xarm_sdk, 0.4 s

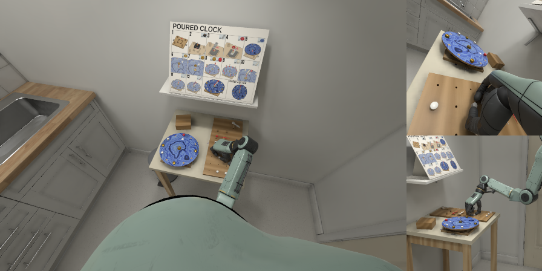R 510 -247 9, 0 0 -100, 86 50 0, 7, tips 22 38 128, 24 75 130, 8 53 89, -13 48 79. Base. Head -17 53. Camera 101 -22 822, 58 -18 -80, -30 -96 0
arm.set_servo_cartesian([510.1, -246.6, 9.2, -179.9, -0.1, 120.2])
arm.set_gripper_position(55)
arm.move_thumb(22.4, 37.6, 128.4)
arm.move_index(23.8, 75.3, 129.8)
arm.move_middle(8.3, 53.0, 89.0)
arm.move_ring(-13.3, 48.5, 79.4)
base.move(0.0, 0.0, 0.0)
head.move(-17.2, 52.7)

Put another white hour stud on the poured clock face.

arm.set_servo_cartesian([510.0, -246.9, 8.4, -179.9, 0.0, 120.2])
arm.set_gripper_position(11)
arm.move_thumb(22.4, 41.5, 128.4)
arm.move_index(23.8, 71.2, 130.7)
arm.move_middle(8.3, 53.0, 89.1)
arm.move_ring(-13.3, 48.5, 78.9)
head.move(-17.1, 52.7)
